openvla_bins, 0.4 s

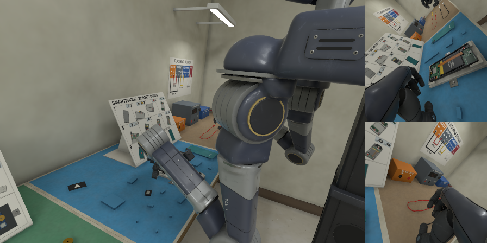R 189 27 1082, -23 80 55, -26 -60 76, 22, tips 17 21 106, 17 72 108, 6 44 75, -10 40 66, -21 39 60. L -89 177 706, -22 85 48, -15 46 -87, 22, tips 17 -21 106, 16 -73 108, 6 -43 74, -10 -40 66, -21 -40 59. Base. Camera 434, 8 -96 -28

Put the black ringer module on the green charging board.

128 128 128 128 128 128 58 128 128 128 128 128 128 128 128 128 128 128 128 128 128 128 110 158 93 93 108 92 60 128 128 128 128 129 128 128 128 128 128 128 128 128 128 128 128 128 128
